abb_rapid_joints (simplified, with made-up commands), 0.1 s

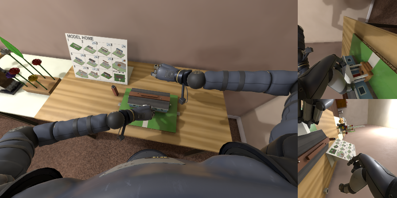R joints 73 59 -101 120 -2 -23 31, 538 -121 1012, 73 5 -68, 17 95 26, 43, tips 14 7 124, 15 86 125, 6 43 74, -10 40 66, -21 39 60. L joints 40 38 -88 120 9 -33 -22, 392 -34 893, 71 -23 -67, 30 95 -1, 34, tips 14 -11 124, 15 -77 125, 6 -44 63, -10 -42 56, -22 -42 51. Torso joints 783. Base. Camera 117 -9 1478, 51 -6 -86, -12 -99 0
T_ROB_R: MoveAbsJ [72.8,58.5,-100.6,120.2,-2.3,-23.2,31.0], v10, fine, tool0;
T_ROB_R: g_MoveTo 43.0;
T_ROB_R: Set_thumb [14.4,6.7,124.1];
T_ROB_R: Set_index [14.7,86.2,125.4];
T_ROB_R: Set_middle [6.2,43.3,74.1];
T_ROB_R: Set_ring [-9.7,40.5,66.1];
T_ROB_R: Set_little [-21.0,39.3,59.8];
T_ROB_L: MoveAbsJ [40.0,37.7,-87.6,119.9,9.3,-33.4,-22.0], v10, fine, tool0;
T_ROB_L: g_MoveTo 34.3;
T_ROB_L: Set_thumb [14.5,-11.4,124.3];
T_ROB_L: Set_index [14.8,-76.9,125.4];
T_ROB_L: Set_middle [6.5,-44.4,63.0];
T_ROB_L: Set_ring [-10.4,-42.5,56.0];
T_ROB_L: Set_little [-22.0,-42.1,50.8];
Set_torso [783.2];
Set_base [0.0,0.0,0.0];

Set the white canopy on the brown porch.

T_ROB_R: MoveAbsJ [72.8,58.5,-100.6,120.2,-2.3,-23.1,31.0], v10, fine, tool0;
T_ROB_R: Set_thumb [14.4,6.8,124.2];
T_ROB_R: Set_index [14.7,85.4,125.6];
T_ROB_R: Set_middle [6.2,43.3,74.2];
T_ROB_R: Set_ring [-9.7,40.5,66.6];
T_ROB_R: Set_little [-21.6,39.4,59.4];
T_ROB_L: MoveAbsJ [39.0,37.4,-87.6,118.4,8.4,-32.3,-22.0], v60, fine, tool0;
T_ROB_L: g_MoveTo 19.0;
T_ROB_L: Set_thumb [15.4,-27.3,122.5];
T_ROB_L: Set_index [16.4,-61.5,122.6];
T_ROB_L: Set_middle [6.5,-44.5,63.0];
T_ROB_L: Set_ring [-10.1,-42.3,56.3];
T_ROB_L: Set_little [-21.5,-41.7,51.0];
Set_base [-0.1,0.0,0.0];
